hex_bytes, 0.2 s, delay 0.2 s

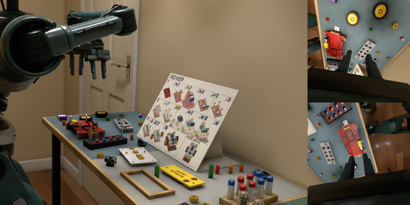R -298 214 1555, 0 100 1, -92 0 -39, 22. L -236 257 1772, 15 96 -22, 83 0 56, 37. Base. Camera 471, 1 20 98, 100 -5 0

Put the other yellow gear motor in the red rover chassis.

AB77467F97F07ED9B6CD064C95B9BA7A7725731AA2800800800
